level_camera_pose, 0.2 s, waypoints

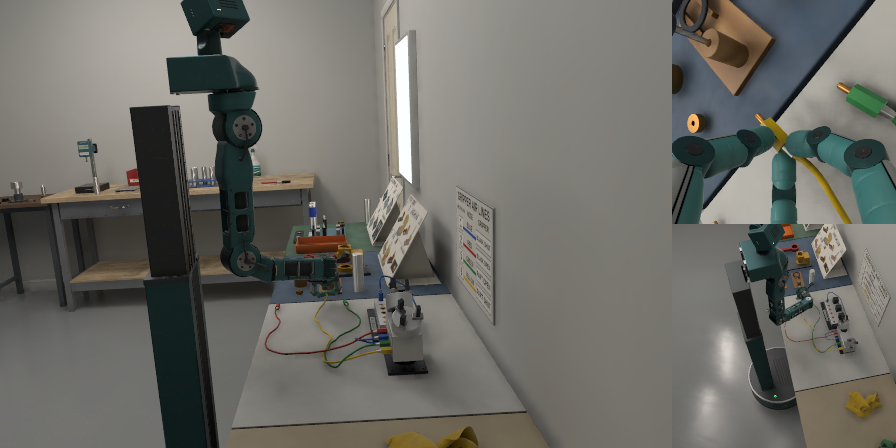R -68 599 1804, -1 78 62, 13 62 -78, 9, tips 0 -17 152, 9 5 150, -9 5 150. Base. Camera 646, -1 20 98, 100 6 0
R483650701499578562513562422009t500500500i500500500m500500500 B500500500

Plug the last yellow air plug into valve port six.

R489645693511583554535548420000i487492492m512492492
